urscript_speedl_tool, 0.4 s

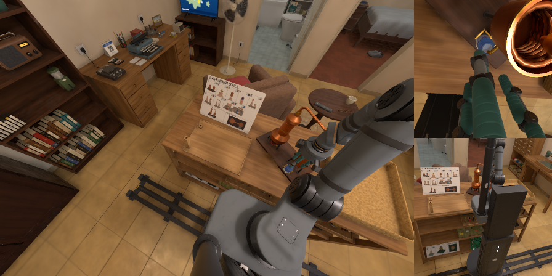R 480 698 281, 6 100 3, 89 -7 45, 49. Base. Camera 1660, 0 85 53, 100 0 0

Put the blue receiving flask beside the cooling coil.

speedl(in_tool([0.000, -0.050, -0.147, 0.12, 0.00, 0.01]), a=5)
rq_move(136)
set_base([0.000, 0.000, 0.000])
